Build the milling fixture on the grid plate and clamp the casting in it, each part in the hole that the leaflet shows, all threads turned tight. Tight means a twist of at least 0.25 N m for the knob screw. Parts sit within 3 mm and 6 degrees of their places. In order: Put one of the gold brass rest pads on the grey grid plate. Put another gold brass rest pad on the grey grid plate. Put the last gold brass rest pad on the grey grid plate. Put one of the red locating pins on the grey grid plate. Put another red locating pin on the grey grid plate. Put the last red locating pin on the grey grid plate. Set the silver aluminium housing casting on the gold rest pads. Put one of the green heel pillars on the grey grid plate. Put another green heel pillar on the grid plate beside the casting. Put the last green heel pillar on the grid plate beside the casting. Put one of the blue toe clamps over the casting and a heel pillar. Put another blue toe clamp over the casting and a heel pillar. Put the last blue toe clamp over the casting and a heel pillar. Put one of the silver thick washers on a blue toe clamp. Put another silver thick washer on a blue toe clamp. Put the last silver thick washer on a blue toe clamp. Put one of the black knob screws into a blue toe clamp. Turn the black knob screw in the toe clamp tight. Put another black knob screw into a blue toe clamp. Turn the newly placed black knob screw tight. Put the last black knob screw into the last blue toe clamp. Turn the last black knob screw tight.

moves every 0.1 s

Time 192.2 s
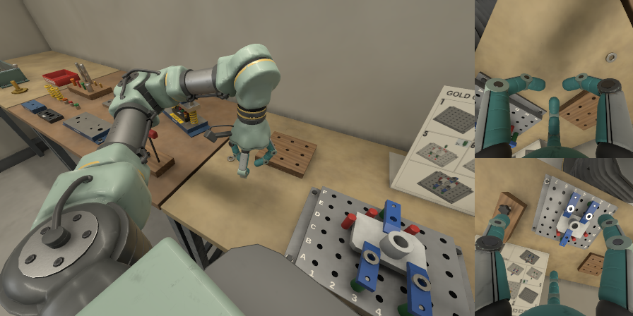C544 R596548278499600500423499563142t500418647i571541647m429541647e624515219 L504592337500600500431500572030t500524633i520489632m480489632e439552355 E540543

E419500
E408500
E420500
hold
hold
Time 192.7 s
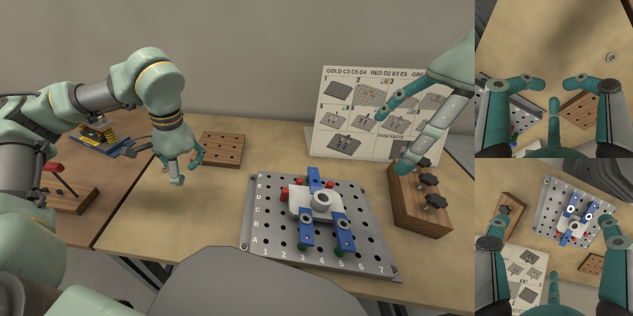C544 R569548311499600500404499528142t500418647i571541647m429541647e618515268 L462592330500600500408500539030t500524633i520489632m480489632e395552321 E517543

hold
hold
hold
hold
hold
R507499494 L496501503500507500500t500502499i502498500m497498500
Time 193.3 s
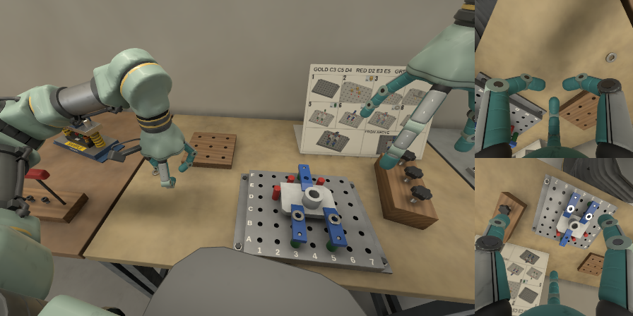C544 R567548313499600500403499525142t500418647i571541647m429541647e617515271 L459592329500600500407500537030t500524633i520489632m480489632e393552318 E515543

R515500489 L491503508500514500500
R530501480 L483508517500521500500t500502500
R542502473 L476512525500524500500
R551503468 L469516532500526500500
R555503466 L465518535501526500500
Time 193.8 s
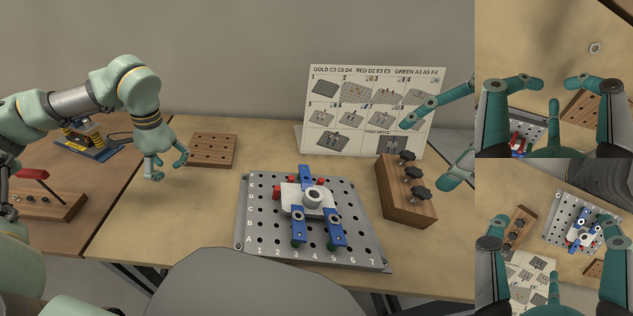C544 R581549304499600500403499525142t500418647i571541647m429541647e627518258 L450597338500600499423501564036t500526633i522487632m477487632e386553313 E515543

R556503465 L464520537501527500500
R556503464 L464522536501527500500
R556503464 L468524533501527500500
R555504465 L473525527501525500500
R553505467e510508452 L482522518501518501500
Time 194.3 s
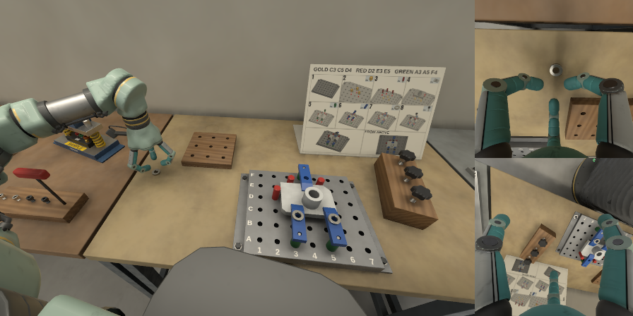C544 R610552287499600500403499525142t500418647i571541647m429541647e638523233 L434609355500600500459501591036t500526633i522487632m477487632e381555308 E515543

R549507469 L490517509501511501500
R537508477 L497508503
R523510485
R510506493 L500500499500500500500
R503502497
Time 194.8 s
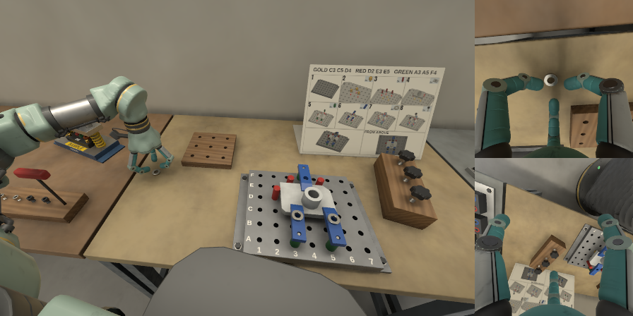C544 R623556279499600500403499525142t500418647i571541647m429541647e641528219 L432613357500600500465500594036t500526633i522487632m477487632e381557308 E515543

hold
hold
hold
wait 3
R499498498
hold
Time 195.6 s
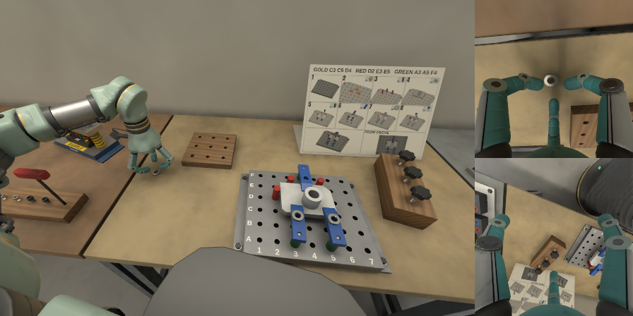C544 R623556279500600500403500525142t500418647i571541647m429541647e641528219 L432613357500600500465500594036t500526633i522487632m477487632e381557308 E515543

R500498498
hold
hold
hold
L499505498
L498512496
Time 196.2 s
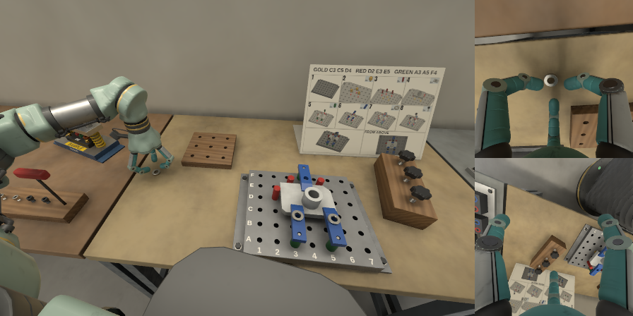C544 R623556279500600500403500525142t500418647i571541647m429541647e641528219 L432614357500600500465500594036t500526633i522487632m477487632e381557308 E515543

L498515495
L499514497
L500511499
L500509499
L500505499
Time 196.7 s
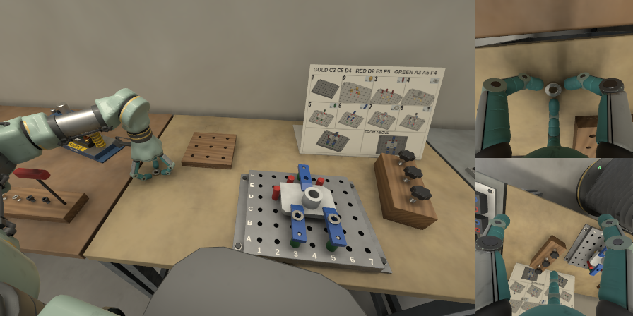C544 R623556279500600500403500525142t500418647i571541647m429541647e641528219 L432620356500600500465500594036t500526633i522487632m477487632e381560308 E515543

hold
Li500500501m500500501
Lt500495501i497502501m503501501
Lm504502501
Li496502501
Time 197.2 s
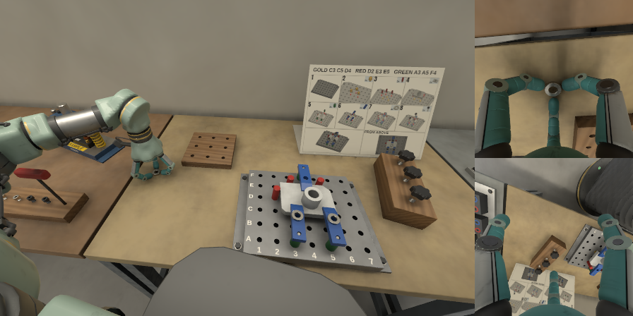C544 R623556279500600500403499525142t500418647i571541647m429541647e641528219 L432620356500600500465499594030t500522633i520488632m480488632e380560308 E515543

Lt500497500i496502500m504502500
Lt500497500i496502500m504502500
Li496503500m504502500
Lt500497501m504502501
R499498499 Lt500502501i501500501m503502501
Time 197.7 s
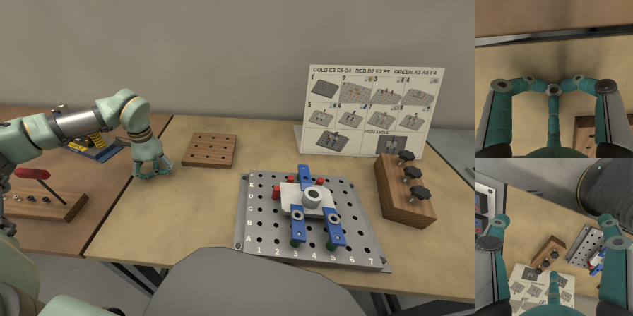C544 R623556279500600500403500525142t500418647i571541647m429541647e641528219 L432620356500600501465499594022t500519633i517490632m484490632e381560308 E515543

Lt500499498i497502498m503502498
Lt500494495i490506493m509506493
Lt500488493i484509489m514508489
Lt500488493i484509489m515508489
hold
Lt500489494
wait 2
L499495499
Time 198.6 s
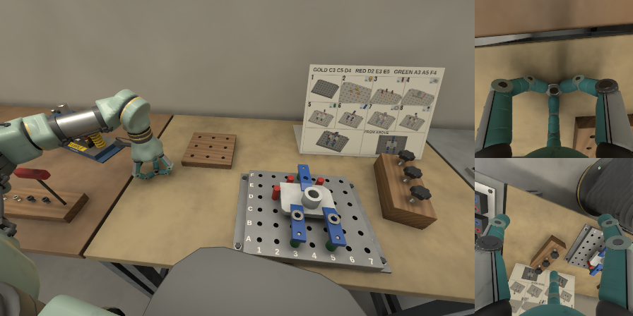C544 R623556279500600500403500525142t500418647i571541647m429541647e641528219 L432620356500600500465500594020t500519631i516491631m485491631e381560308 E515543

L501488498
L511477497500501500500
L525470494500502500500
L542471491500504500500
L554476489500505500500
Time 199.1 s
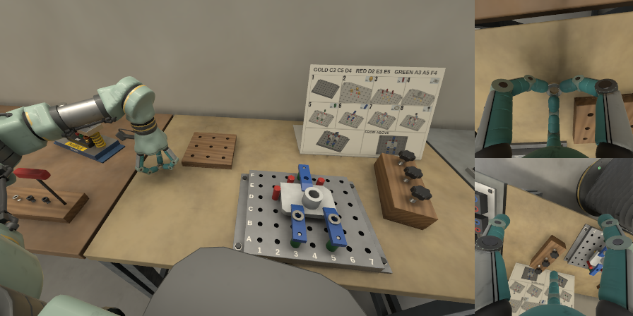C544 R623555279500600500403500525142t500418647i571541647m429541647e641528219 L440611355500600500467500594020t500519632i516491631m485491631e384556311 E515543

L561483487500506500500
L563486487500507500500
L563489486500507500500
L563489487500507499500
L563490487500507499500
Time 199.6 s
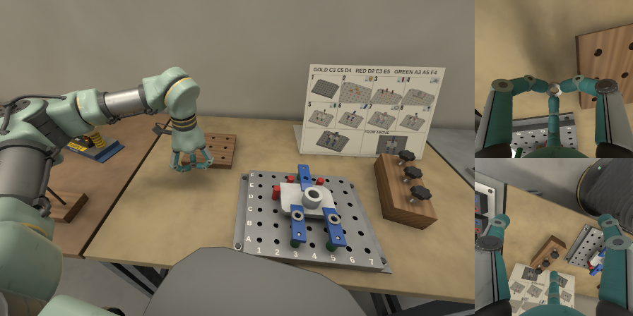C544 R623556279500600500403500525142t500418647i571541647m429541647e640528218 L469605349499600500477499597020t500519632i516491631m485491631e403554326 E515543

L563489487500508499500
L563490486500508500500
L563490486500507500500
L563490486500507500500
L563490487500507499500
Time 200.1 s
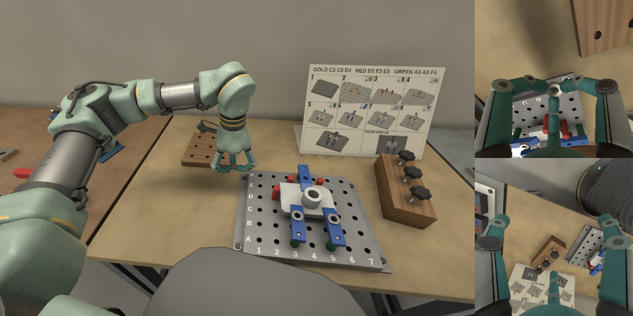C544 R623556279500600500403500525142t500418647i571541647m429541647e640528218 L499601344499600500489500599020t500519632i516491631m485491631e430551336 E515543

L562489487500507499500
L562489487500507499500
L562490487500507499500
L562491487500507499500
L560493487500507500500
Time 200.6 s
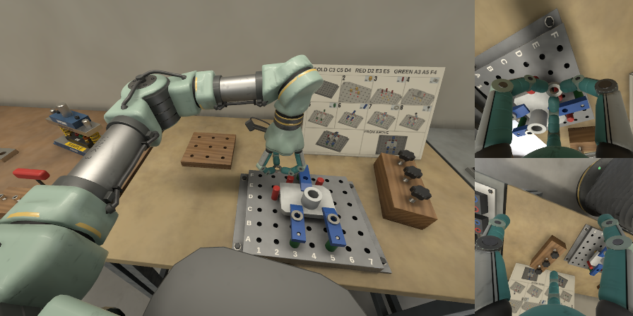C544 R623556279500600500403500525142t500418647i571541647m429541647e640528218 L529596338500600500501500600020t500519632i516491631m485491631e459547337 E515543

L554496488500506500500
L538502491
L521507495
L507507498
hold
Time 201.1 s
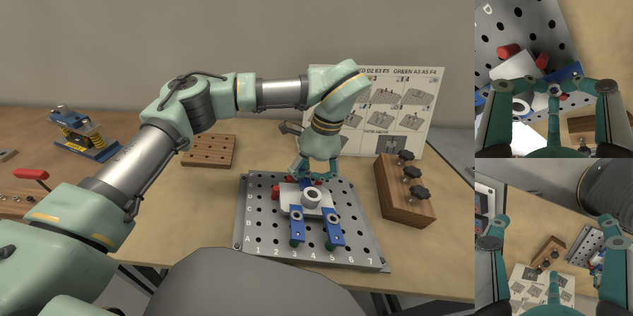C544 R623556279499600500403499525142t500418647i571541647m429541647e640528219 L545598335499600500506500600020t500519632i516491631m485491631e475546333 E515543

L498500499501500499500
hold
L499498499
hold
hold
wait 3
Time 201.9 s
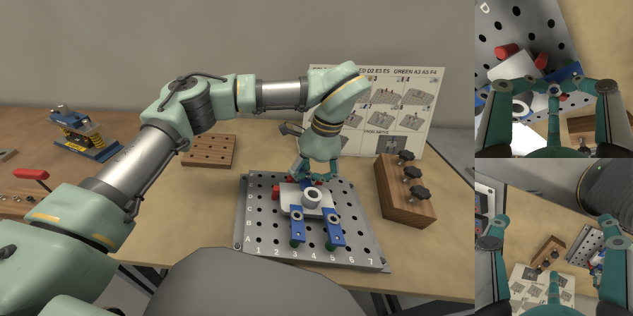C544 R623556279499600500403499525142t500418647i571541647m429541647e640528219 L545598335500600500506500600020t500519632i516491631m485491631e475546333 E515543

L498499499t500489493i484509488m514509490
L497499499
hold
hold
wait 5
L499500499
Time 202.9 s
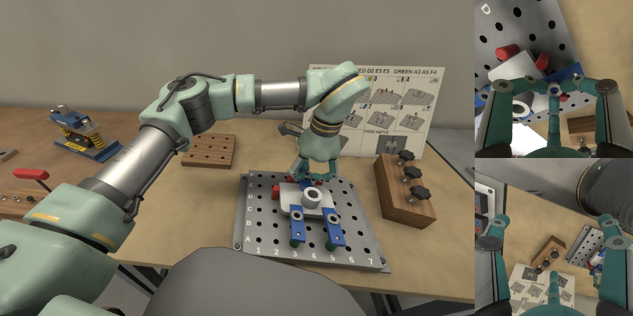C544 R623556279500600500403499525142t500418647i571541647m429541647e640528219 L545598335500600500506500600020t500519632i515491631m484492631e475547333 E515543

L499502499
L499504498
L498504499t500491494i488508491m512506492
L498502499t500496498i495503497m505503497
Lt500501500i501500500m499500500
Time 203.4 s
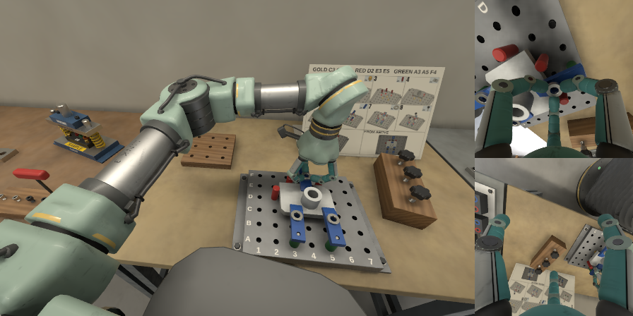C544 R623556279499600500403499525142t500418647i571541647m429541647e640528219 L545600335500600500506500600020t500519632i515491631m485492631e475548333 E515543

Lt500502500i502499500m498499500
Lt500504500i503498500m497498500
Li503498500m496497500
Li503498501m497498501
Lt500501501m498498501
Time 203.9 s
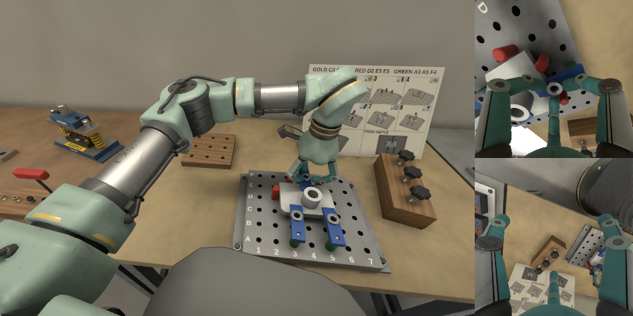C544 R623556279500600500403499525142t500418647i571541647m429541647e640528219 L545600335500600500506500600028t500523632i519489632m481489632e475548333 E515543

R498499500t500503500i497498500m503498500 L499498499
R499500505500495499500t500512500i490494500m510494500 L499492499
R499502513500489499500i490494500m510494500 L496485499
R500505524500480500500t500510499i491495499m509495499 L482477499
R499508534500473500500t500507499i491495499m509495499 L465474499
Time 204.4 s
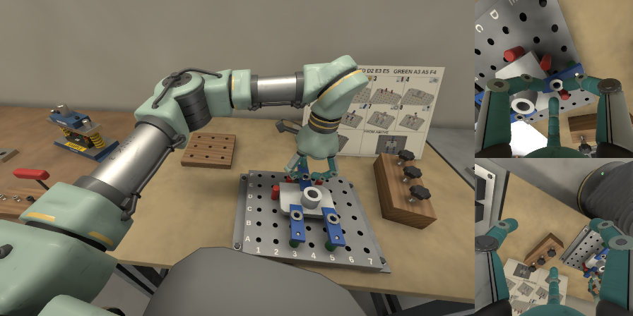C544 R623557285500600500400500509120t500431646i559534647m441534647e639527222 L541595335500600501506499600030t500523633i520488632m480488632e473545334 E515543

R499510541500469500500t500506500i490495500m510495500 L449475500e455490509
R498511544500468500500t500505500i489494500m511494500 L440479499
R499511544500468500500t500506500i489494500m511494500 L436483499
R500511543501468500500t500507500i490494500m510494500 L436484498
R501511543501468500500t500508500i490494500m510494500 L437484498
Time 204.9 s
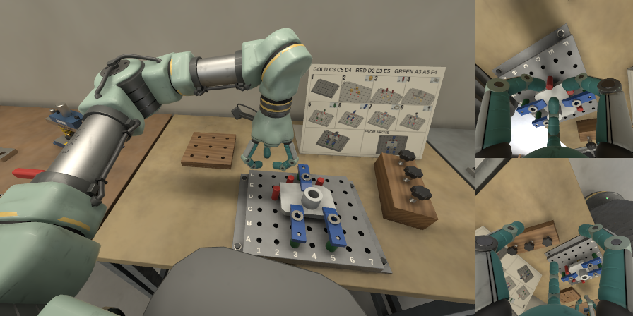C544 R623563306500600499409499458090t500441646i543525647m457525647e636523238 L514586334500600501506499600030t500523633i520488632m480488632e448540336 E515543

R501511543501468500500t500509500i490494500m510494500 L436484498
R500511543501467500500t500509500i490494500m510494500 L436484498
R500511543501467500500t500509500i490494500m510494500 L436484499
R500511543501468500500t500511500i491494500m509494500 L436484499
R500512543501468499500t500512500i496497500m504497500 L436484499
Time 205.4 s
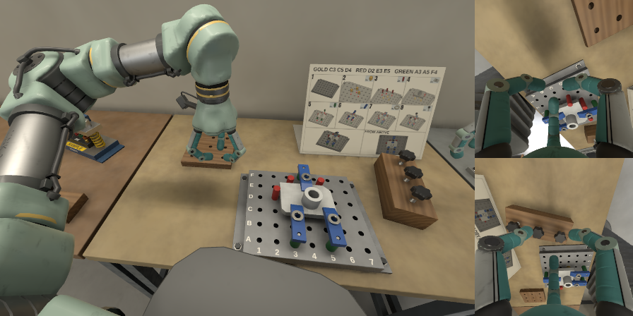C544 R624569326499600499443499418058t500456646i529517647m471517647e630522255 L485579334500600501506499600030t500523633i520488632m480488632e419536330 E515543

R500513543501468499500t500512500i496498500m504498500 L436485498
R500515542500467500500i499500500m501500500 L436485498
R500517541500467500500t500505499i490495497m510494497 L437484498
R500520539501468500500t500502500i499499500m501499500 L437484499
R500524535501469500500t500505499i494497498m506497498 L437484498
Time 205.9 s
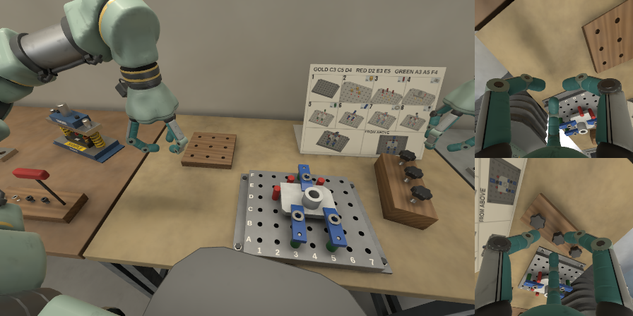C544 R624576344500600499486499401042t500466646i523514645m477513645e619525275 L458573333501600501506499600030t500523633i520488632m480488632e393534315 E515543

R500527530501472500500t500513497i488493495m512493495 L437485498
R500525521501480499500t500500501i501501500m499501500 L437484498
R500520511501489499500t500498501i506503502m494504502 L438485498
R500511503 L440486498
R501505499 L444489498
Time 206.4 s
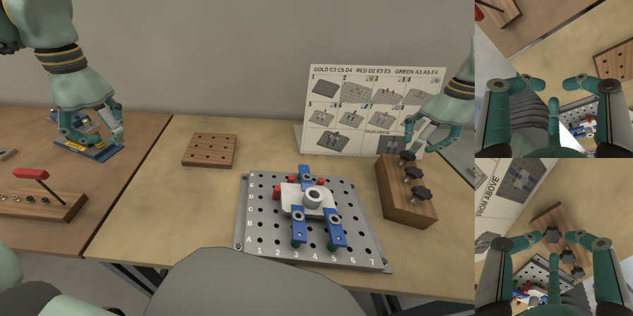C544 R625587354500600500515500401043t500469646i525514646m475515646e613532284 L427566332501600500506500600030t500523633i520488632m480488632e375535296 E515543

L457495499
L471501499
L486503499
hold
hold
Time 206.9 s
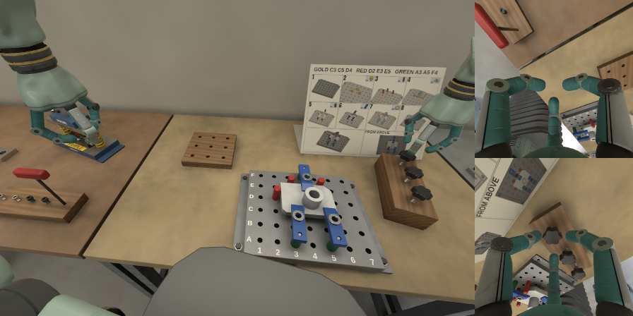C544 R625588354501600500515500401045t500469646i526515646m474516646e613532284 L416566332500600500506500600030t500523633i520488632m480488632e370537288 E515543

hold
hold
hold
R500499497 L502498499
hold
L502498498
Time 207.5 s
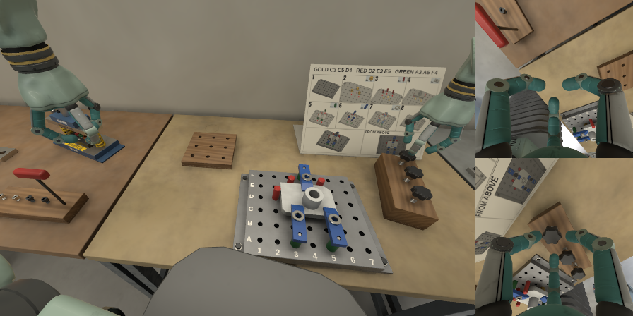C544 R625588354501600500515500401045t500469646i526515646m474516646e614532284 L417566332500600500506500600030t500523633i520488632m480488632e370537289 E515543

L501498498
hold
hold
R498507499500499501500
R497515500
R498520500
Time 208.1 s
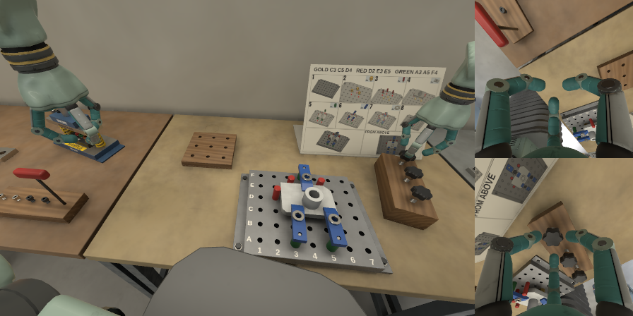C544 R624591354500600500516500401045t500469646i526515646m474516646e614534284 L417566332500600500506500600030t500523633i520488632m480488632e370537289 E515543

R499517499t500503500i497499500m503498500
R500511498t500511500i491495500m509494500
R500505498t500503499i496498499m504497499
Rt500501500i499499500m501499500
Rt500502499i497498499m503498499
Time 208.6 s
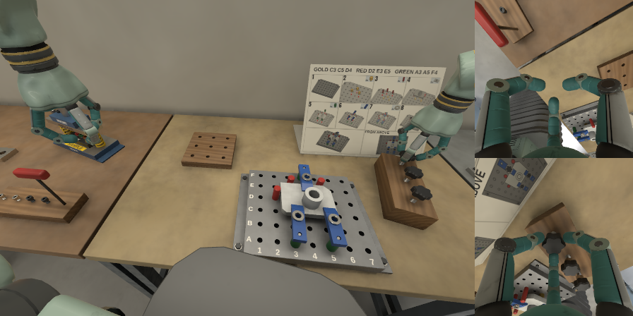C544 R624595354500600500516500401035t500474646i522513646m478513646e615536284 L417566332500600500506500600030t500523633i520488632m480488632e370537289 E515543

Rt500509498i490494497m510495497
Rt500514495i484491493m516491493
Rt500513495i484491492m516491492
R500498498
R500494498
R500487498i485491493m515491493
R500475499
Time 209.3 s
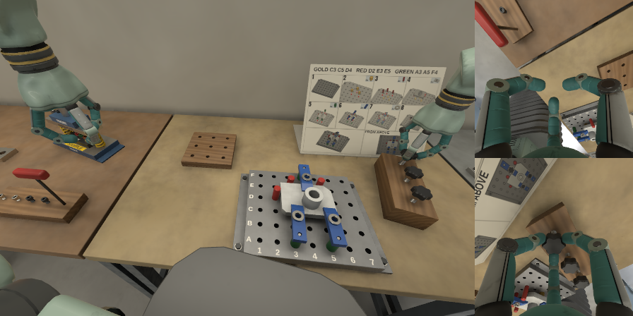C544 R624593354500600500516500401031t500477646i520512646m480512646e615536284 L417566332500600500506500600030t500523633i520488632m480488632e370537288 E515543

R499465498
R498454498500498499500
R496449497500494499500
R488448496500481500500
R480452493500469500500
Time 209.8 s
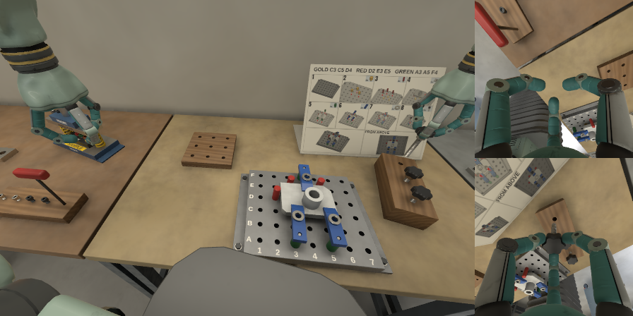C544 R621572354500600500530500405031t500476646i520512646m480512646e609525285 L417566332500600500506500600030t500523633i520488632m480488632e370537289 E515543

R469461490500459500500
R462470488500456500500
R456480487499454500500
R453488486499454501500
R452495486499454501500
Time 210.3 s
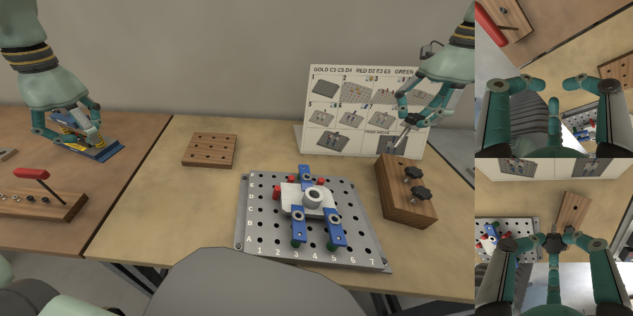C544 R602561349501600500586499448031t500476646i520512646m480512646e608514280 L417566332500600500506500600030t500523633i520488632m480488632e370537289 E515543

R451500486500454501500
R451504487500454501500
R451506487500454501500
R451507487500454501500
R451508486500454500500
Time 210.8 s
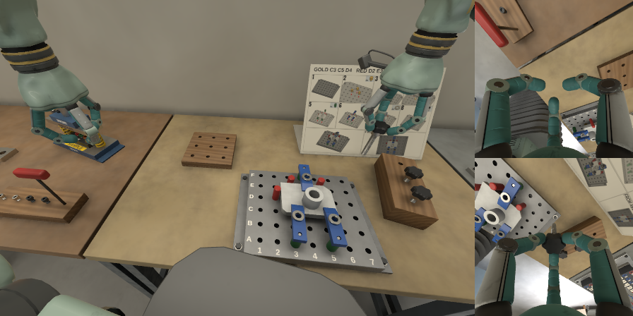C544 R579564343500600500598500521031t500476646i520512646m480512646e608512278 L417566332500600500506500600030t500523633i520488632m480488632e370537289 E515543

R452508486500454500500
R452508486499454501500
R453508487499454501500
R452510487499455501500
R454512487500459501500
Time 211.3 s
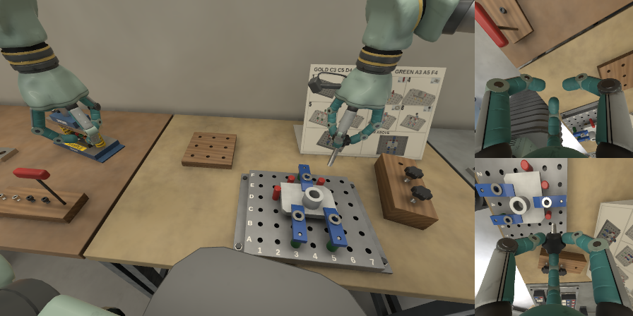C544 R556568337500600500558500581031t500476646i520512646m480512646e602511283 L417566332500600500506500600030t500523633i520488632m480488632e370537289 E515543

R457514488500466500500
R470514491500478500500
R484513494
R495508497500498501500
hold
